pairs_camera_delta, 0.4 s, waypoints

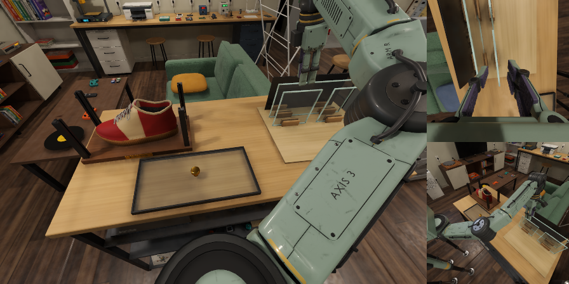R 292 -215 544, 24 67 70, 0 72 -69, 39. Base. Head 6 47. Camera 468, 0 -69 -73

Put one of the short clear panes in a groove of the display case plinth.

position x=+23 y=+14 z=+19 rotation rx=+0.4 ry=-3.9 rz=-5.5 grip=-3 | base forward=+0 left=+0 turn_left=+0.0
